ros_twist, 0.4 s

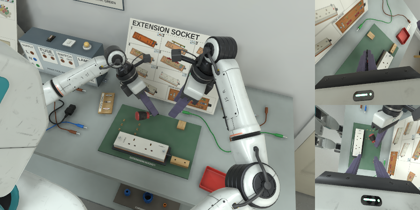R 531 -189 212, -2 32 -95, 100 5 0, 50. L 581 -96 80, 1 -52 -85, -62 -67 40, 5. Camera 51 -293 821, 59 21 -78, 36 -93 3

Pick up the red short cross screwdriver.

right_twist: {linear: {x: 0.000, y: 0.000, z: 0.000}, angular: {x: 0.00, y: 0.00, z: 0.00}}
right_gripper: {position: 0.050}
left_twist: {linear: {x: -0.041, y: -0.012, z: 0.027}, angular: {x: -0.04, y: 0.93, z: 1.51}}
left_gripper: {position: 0.000}
